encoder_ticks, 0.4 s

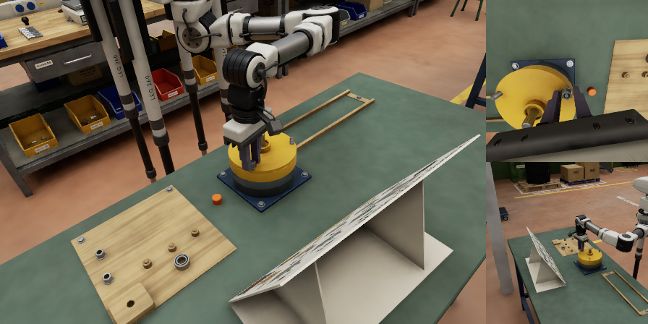R joints -35 94 84 114 84 94 90, 656 -168 113, -1 0 -100, 18 -98 0, 24. Torso joints 652. Base. Camera 1119 -533 591, -63 46 -63, 64 76 -8
1650,3114,2999,3340,3000,3123,3077,24,652,0,0,2048

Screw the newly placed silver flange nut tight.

1647,3146,3020,3339,2978,3090,2454,24,652,0,0,2048
